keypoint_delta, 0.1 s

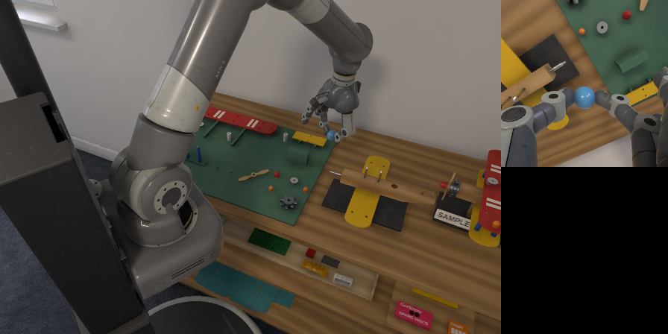R 229 665 878, -2 100 4, -50 -4 87, 22, tips 0 -24 175, 30 95 176, 0 22 177, -30 106 172. Base. Camera 1636, -1 67 74, 100 2 0

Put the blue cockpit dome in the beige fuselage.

R540499470490500510516501490t500509497i500500500m500486495r500501500
